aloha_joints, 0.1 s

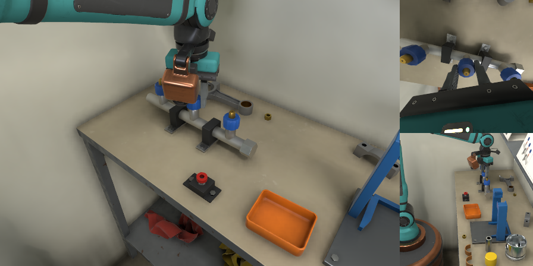R joints 1 -4 112 0 71 161, 601 -14 101, 0 0 -100, 30 -95 0, 36. Camera 135 -295 478, 65 37 -66, 49 -87 -1
[0.025, -0.071, 1.962, -0.004, 1.248, 2.815, 0.33]

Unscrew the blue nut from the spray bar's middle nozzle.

[0.025, -0.073, 1.959, -0.003, 1.252, 2.426, 0.00]
